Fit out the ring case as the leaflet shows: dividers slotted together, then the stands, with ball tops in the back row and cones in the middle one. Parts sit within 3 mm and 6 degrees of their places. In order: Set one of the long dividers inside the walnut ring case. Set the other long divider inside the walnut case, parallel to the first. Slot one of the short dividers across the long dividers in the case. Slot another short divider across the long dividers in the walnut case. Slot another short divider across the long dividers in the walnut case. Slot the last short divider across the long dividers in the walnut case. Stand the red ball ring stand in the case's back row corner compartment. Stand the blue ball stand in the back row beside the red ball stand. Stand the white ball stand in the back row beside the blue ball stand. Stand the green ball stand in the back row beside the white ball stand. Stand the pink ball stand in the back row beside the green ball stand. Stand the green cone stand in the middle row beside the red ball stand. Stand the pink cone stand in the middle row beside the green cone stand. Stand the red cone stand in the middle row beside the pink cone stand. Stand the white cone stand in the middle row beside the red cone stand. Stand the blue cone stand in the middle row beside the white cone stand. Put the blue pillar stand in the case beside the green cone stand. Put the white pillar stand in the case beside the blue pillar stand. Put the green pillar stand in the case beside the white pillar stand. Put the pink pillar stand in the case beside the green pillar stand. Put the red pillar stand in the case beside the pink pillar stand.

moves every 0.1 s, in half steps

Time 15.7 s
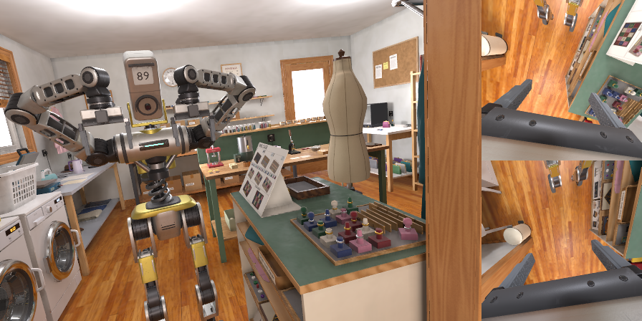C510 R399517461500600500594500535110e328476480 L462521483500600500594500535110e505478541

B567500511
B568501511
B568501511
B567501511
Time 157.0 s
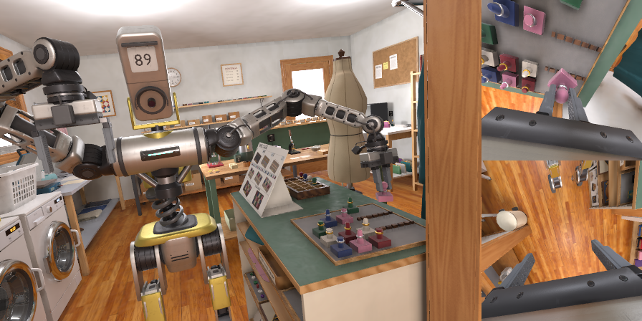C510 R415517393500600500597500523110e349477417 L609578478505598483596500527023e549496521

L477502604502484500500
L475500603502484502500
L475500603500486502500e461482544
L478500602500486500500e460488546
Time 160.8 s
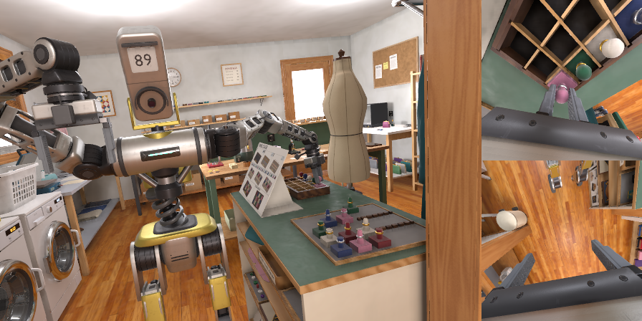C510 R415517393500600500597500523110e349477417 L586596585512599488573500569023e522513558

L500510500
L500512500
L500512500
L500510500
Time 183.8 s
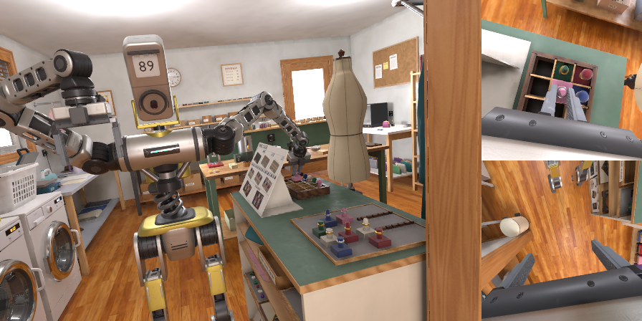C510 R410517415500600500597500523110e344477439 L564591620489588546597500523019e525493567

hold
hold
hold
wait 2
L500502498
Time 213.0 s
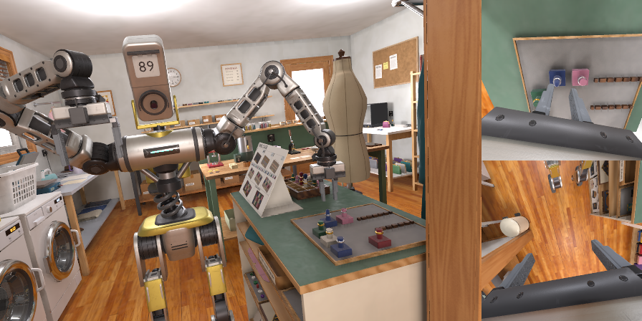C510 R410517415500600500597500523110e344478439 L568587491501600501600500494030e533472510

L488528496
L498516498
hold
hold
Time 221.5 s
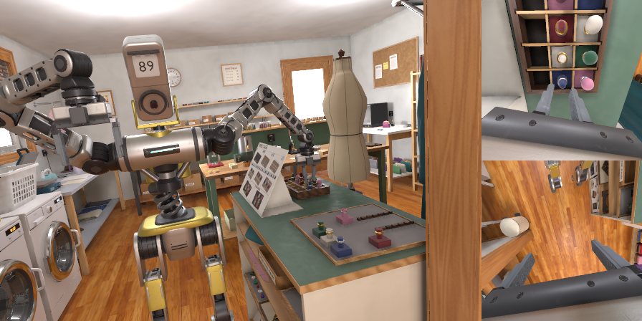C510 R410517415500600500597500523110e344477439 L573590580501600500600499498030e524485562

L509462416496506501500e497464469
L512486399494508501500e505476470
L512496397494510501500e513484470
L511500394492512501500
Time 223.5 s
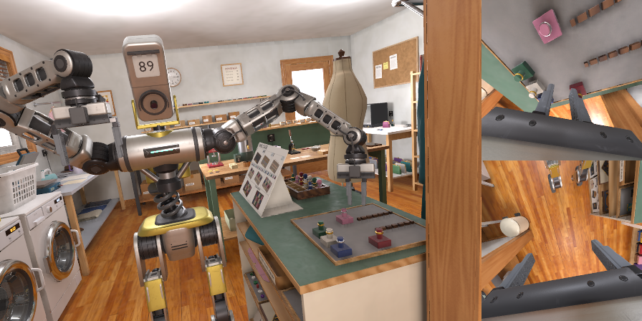C510 R410517415500600500597500523110e344477439 L584585465487596477589501453030e549495524

L488498397491512503500
L462498407491512503500
L435498425493510503500
L416500444494508501500
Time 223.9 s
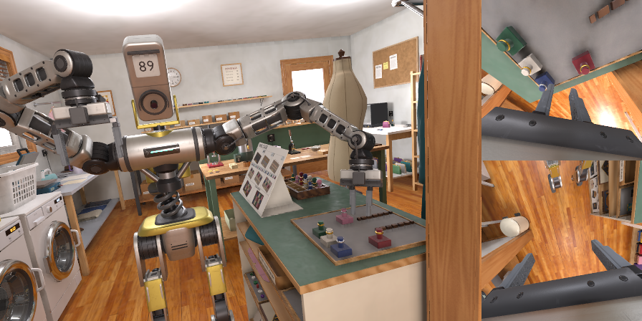C510 R410517415500600500597500523110e344477439 L576585446482595474584501446030e551500514

L407506463496506501500
L424514480498504502500
L457526491498502502500
L482526497
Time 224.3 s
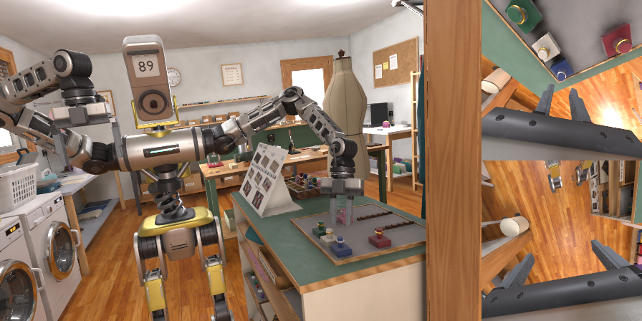C510 R410517415500600500597500523110e344477439 L560588440481594472582500443030e549496511

L494512499
L498502500
hold
hold
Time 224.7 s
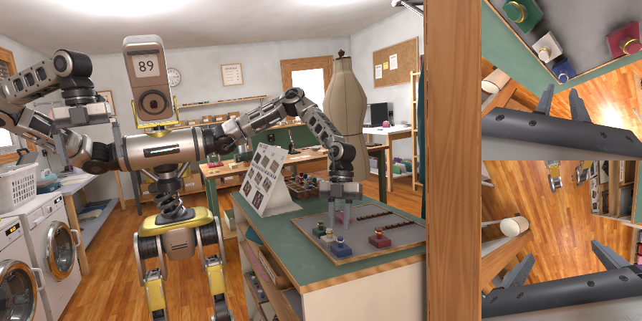C510 R410517415500600500597500523110e344477439 L560590440481594472582500443030e550497511

hold
L500512500
L500526498
L500540498500498500500
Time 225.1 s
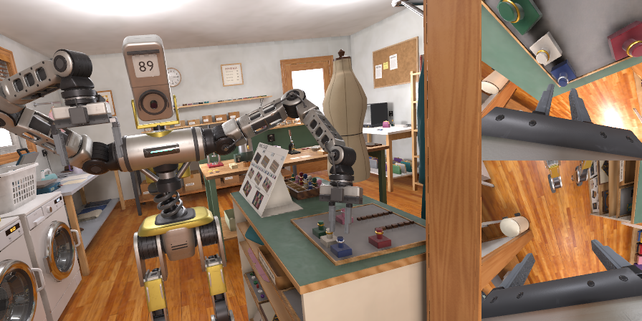C510 R410517415500600500597500523110e344477439 L560594440481594472583500443030e550499510

L500546500
L500536502
L500522500
hold
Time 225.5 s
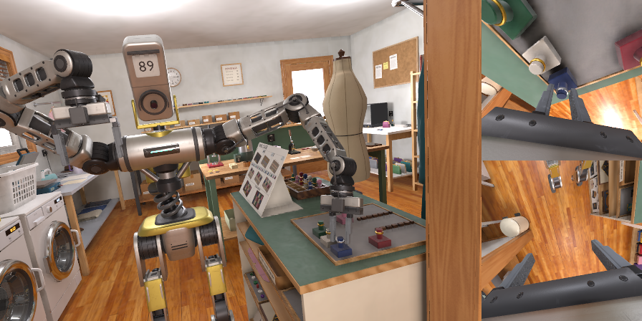C510 R410517415500600500597500523110e344477439 L560601440481594472583500444030e551503508

L500502500
hold
hold
L500500500500500500470
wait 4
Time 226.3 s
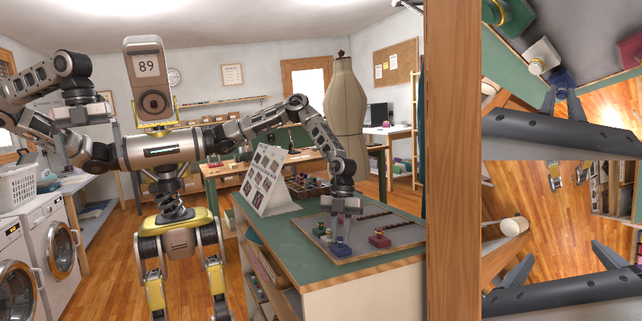C510 R410517415500600500597500523110e344477439 L560601440481594472583500444021e551503508

hold
L500488500
L500466500
L502440500
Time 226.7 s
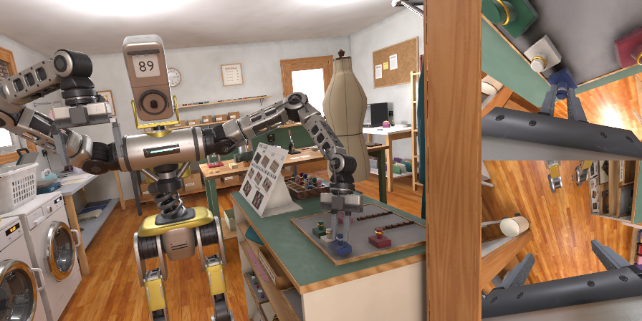C510 R410517415500600500597500523110e344477439 L560598440481594472583500444021e551501509

L508418503
L527416508
L559432513500504500500e500498526
L579460525500508500500
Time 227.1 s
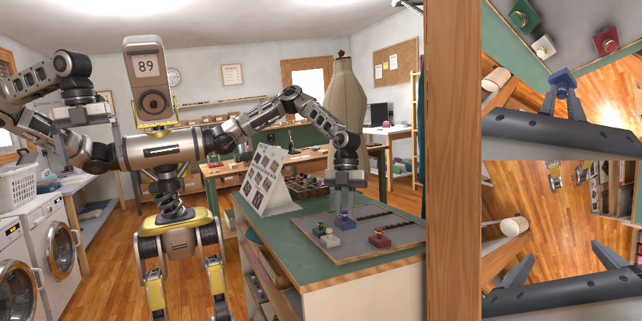C510 R410517415500600500597500523110e344478439 L566580442481594472582500443021e549495515

L587484538500512500500
L571496560500516500500
L543500584502522498500
L515500596500524498500
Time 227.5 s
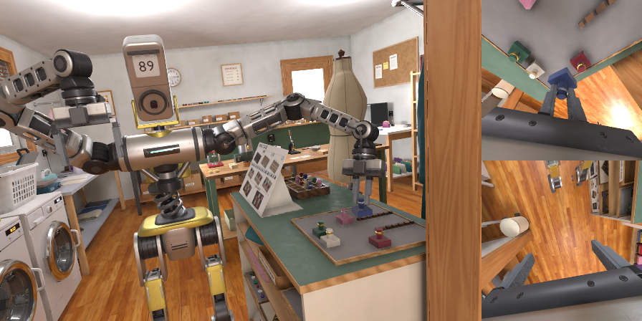C510 R410517415500600500597500523110e344478439 L582578455477594474574500433021e551501521

L494502600500526500500
L484502601502526500500
L479500604502526500500
L475500605502526500500
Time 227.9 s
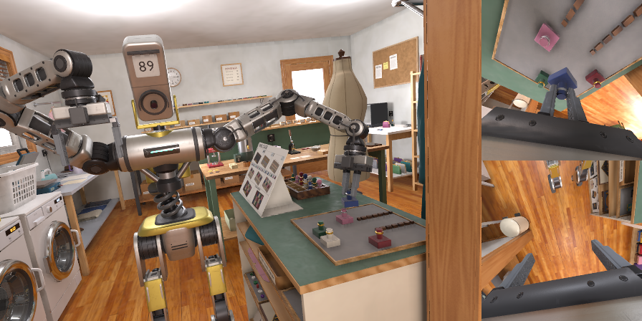C510 R410517415500600500597500523110e344478439 L579578477473594479560500420021e547495533

L475500605502528500500
L477500606502528500500
L477500604500526500500
L475500603500526500500
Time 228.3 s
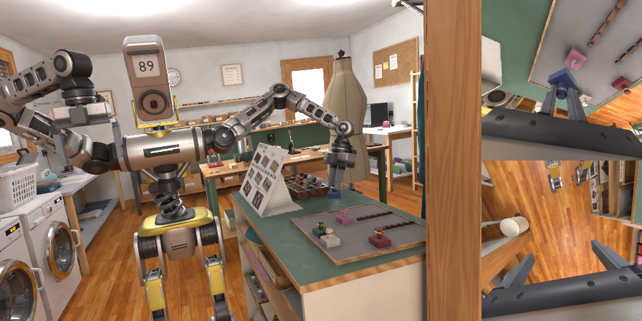C510 R410517415500600500597500523110e344478439 L574578500469594485542499409021e540488543

L477500604502526500500
L477500604502528500500
L477500604502528500500
L477500604500526500500
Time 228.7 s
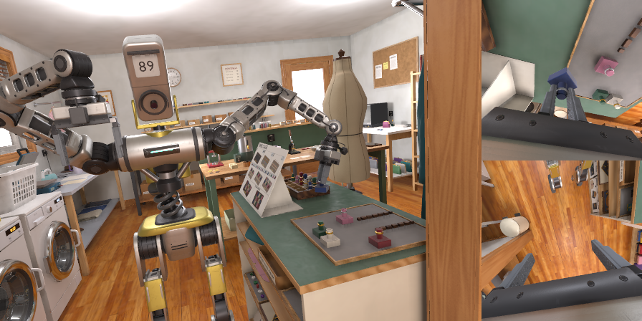C510 R410517415500600500597500523110e344478439 L569578523467594492522500403021e533484550

L477500604500526500500
L477500604502528500500
L479500604502528500500
L480500602500526500500e470502534
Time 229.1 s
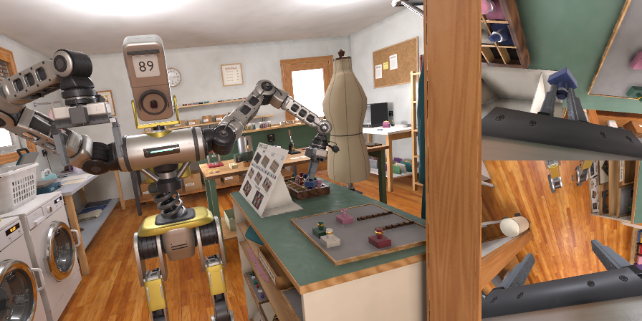C510 R410517415500600500597500523110e344478439 L564579547466594499502500400021e527483557

L480500602500526500500e468504533
L479500604502526500500e471504530
L479498604502526500500
L480498602500528500500
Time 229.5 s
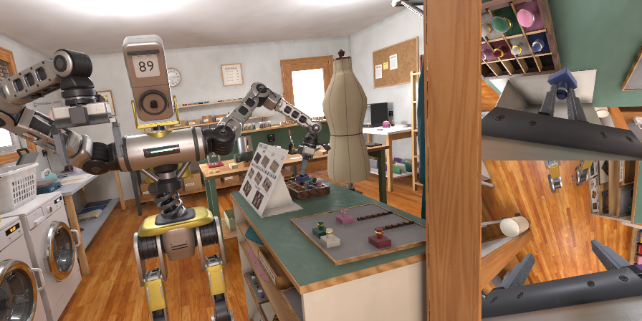C510 R410517415500600500597500523110e344478439 L560578570466594506482500402021e520484565

L478500602500528500500e484500514
L478502602502526500500e497492495
L480500602502526498500e506494491
L482498602500526498500e507500495
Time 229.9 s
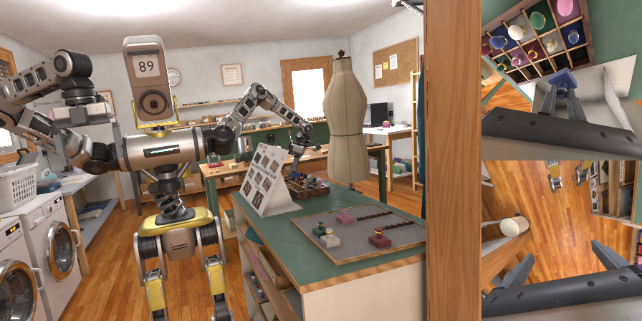C510 R410518415500600500597500523110e344478439 L555579593468594513462500407021e518484566

L479498604500522500500e498514512
L480502602502518500500
L480506602502514500500
L479518594500508500500
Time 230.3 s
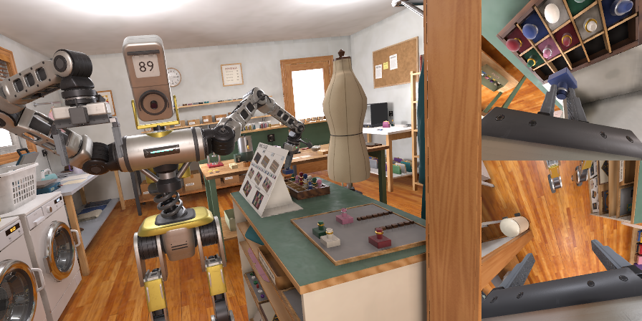C510 R410517415500600500597500523110e344478439 L551579616470594517450500414021e517490571

L483542580
L489554559502502500500e497568532
L496552528
L499536506
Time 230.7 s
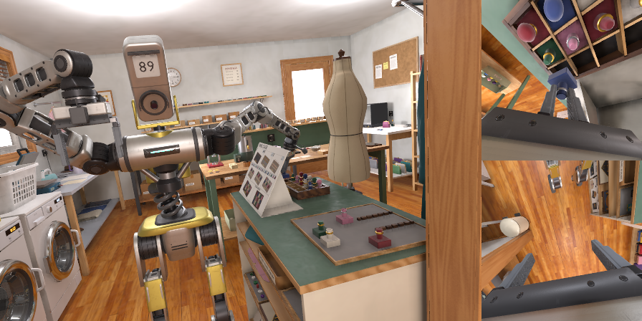C510 R410517415500600500597500523110e344478439 L548589629471594517448500415021e516503578

L500516498
L500504500
hold
hold
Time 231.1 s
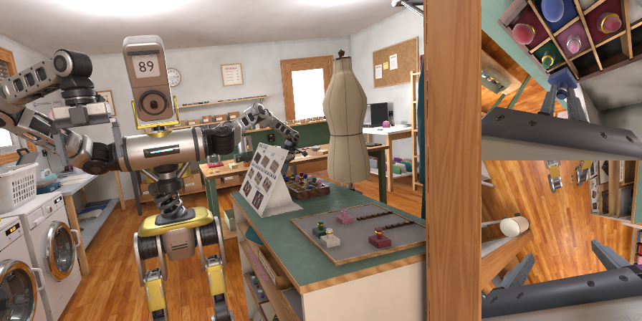C510 R410517415500600500597500523110e344478439 L548591629471594518448500415021e516504578

hold
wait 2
L502504500
L502508498
L502510498
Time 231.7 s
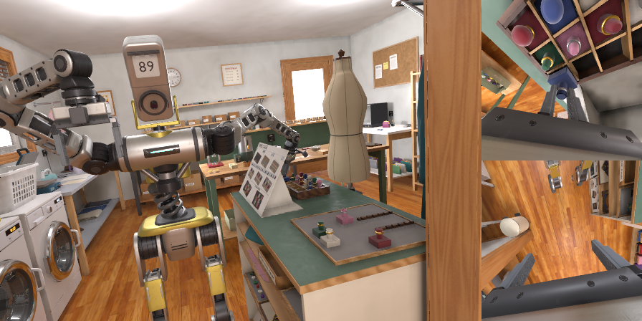C510 R410517415500600500597500523110e344478439 L548592629471594518448500415021e517505578

L502510500
L500510500
L500510500
L500510500
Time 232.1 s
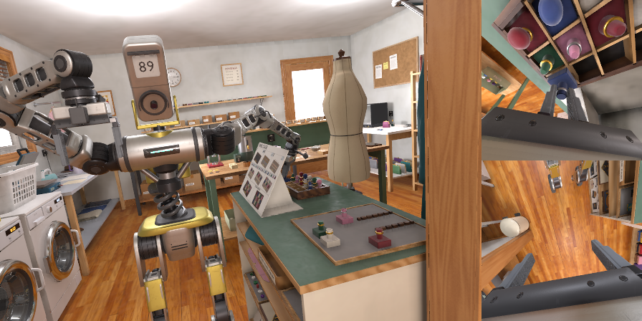C510 R410517415500600500597500523110e344478439 L549595629471594518448500415021e517507578

L500510500
L500512500
L500512500
L500510500
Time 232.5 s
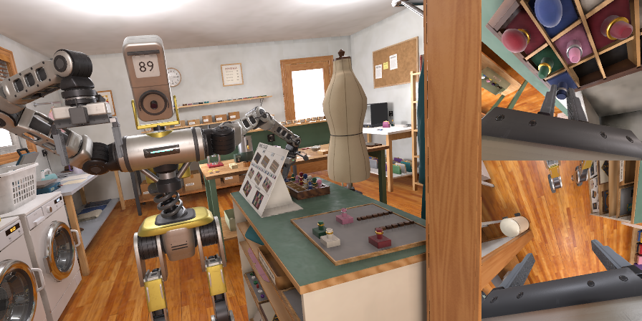C510 R410517415500600500597500523110e344478439 L549597629471594518448500415021e517509578

L500510500
L500510500
L500510500
L500508500
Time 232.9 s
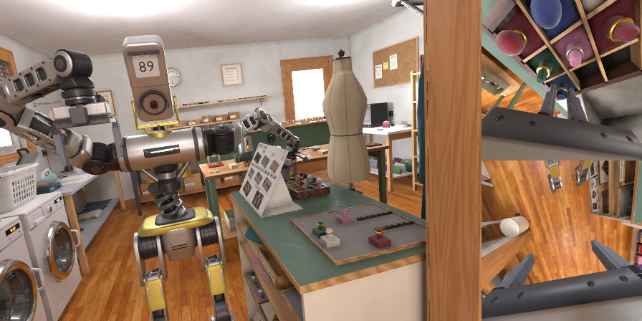C510 R410517415500600500597500523110e344478439 L549600629471594518448500415021e518510579

L500506500
L500504500
hold
hold
L500500500
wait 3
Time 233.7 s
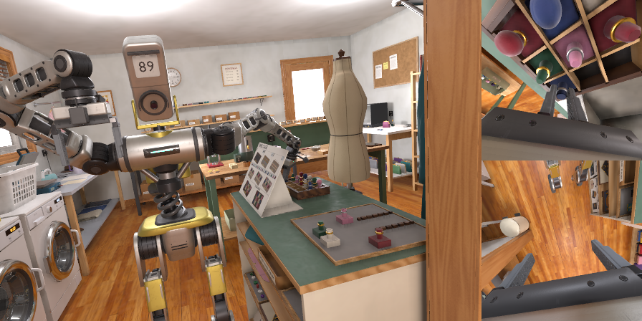C510 R410517415500600500597500523110e344478439 L549600629471594518448500415021e518511579

L500500500500500500510
hold
hold
hold
L500494500
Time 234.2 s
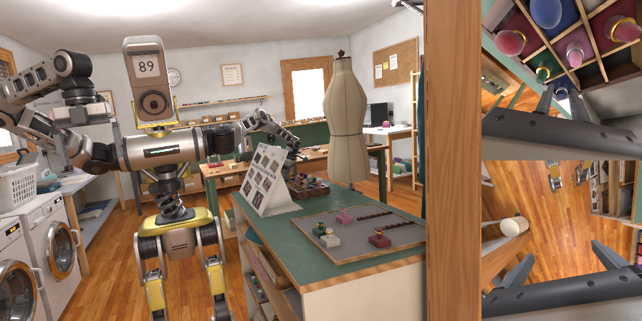C510 R410517415500600500597500523110e344478439 L549600629471594518448500415031e518511579

L500474500
L501454492
L505436470
L511436445500496500500
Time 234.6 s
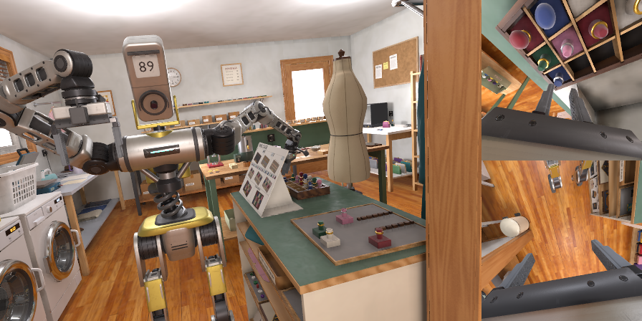C510 R410517415500600500597500523110e344478439 L549588624471594518448501414031e517502577

L517458420500490500500
L520482402500486502500
L521496394499482504500
L521500392500478502500
